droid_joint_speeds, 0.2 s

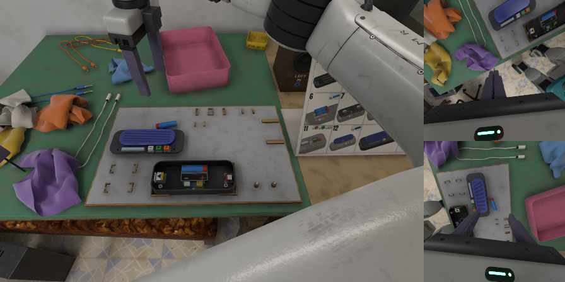R joints 95 2 -83 46 -91 98 -11, 585 -38 193, 0 0 -100, 82 -57 0, 84. L joints 96 52 -78 106 -82 105 16, 435 245 228, 0 0 -100, -63 -78 0, 2. Torso joints 374. Base. Head -21 54. Camera 138 -26 513, 55 -21 -81, -35 -94 0

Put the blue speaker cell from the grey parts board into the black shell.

[-0.04, 0.01, -0.01, 0.02, -0.02, -0.04, 0.23, 0.39, 0.00, 0.00, 0.00, 0.00, 0.00, 0.00, 0.00, 1.00, 0.000, 0.000, 0.000, 0.00, 0.00, 0.00]
